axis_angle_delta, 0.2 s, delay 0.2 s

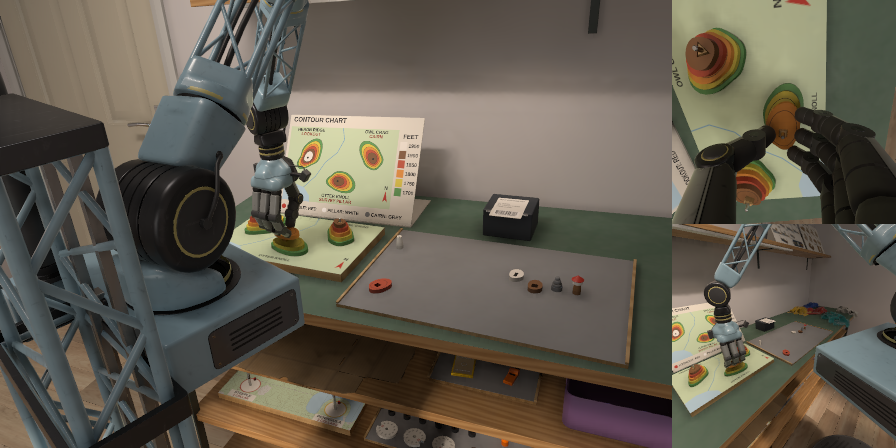R 512 385 93, 1 -1 -100, -98 -19 -1, 25, tips 0 -24 176, 30 23 178, 0 25 177, -30 16 178. Base. Camera -219 -661 661, 59 69 -42, 73 -68 -9

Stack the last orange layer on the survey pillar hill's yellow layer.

position: 0.1 0.0 -1.0; rotation: 0.66 -0.75 -0.04 0.1; gripper: 1.0; thumb: 0.0 0.7 -0.2; index: 0.0 -0.5 -0.1; middle: 0.0 -0.2 0.0; ring: 0.0 -0.5 -0.2
base: 0.0 0.0 0.0
